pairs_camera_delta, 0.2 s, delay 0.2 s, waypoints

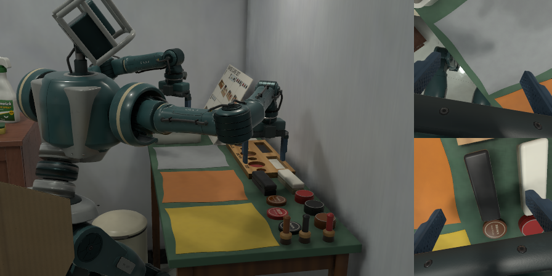R 176 61 1470, -1 96 29, 98 -5 21, 110. L -121 -87 1760, -1 96 29, 82 17 -54, 110. Base. Camera 584, 1 -96 -29

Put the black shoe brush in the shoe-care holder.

R: position x=+0 y=+14 z=+4 rotation rx=+0.0 ry=+0.1 rz=+0.0 grip=-6 | L: position x=+0 y=+0 z=+0 | base forward=+0 left=+0 turn_left=+0.0
